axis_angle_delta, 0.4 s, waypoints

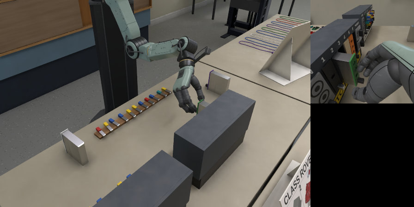R 693 344 128, 49 42 -77, 65 -76 0, 38, tips 19 27 149, 31 85 150, 8 85 150, -14 48 80. Base. Camera 1484 89 754, -79 9 -60, 11 99 0

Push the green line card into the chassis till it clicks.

position: 3.4 3.2 -0.3; rotation: 0.18 -0.85 0.49 0.7; gripper: 3.8; thumb: 0.0 0.0 0.0; index: 0.0 0.0 0.0; middle: 0.0 0.0 0.0; ring: 0.0 0.0 0.0
base: 0.0 0.0 0.0
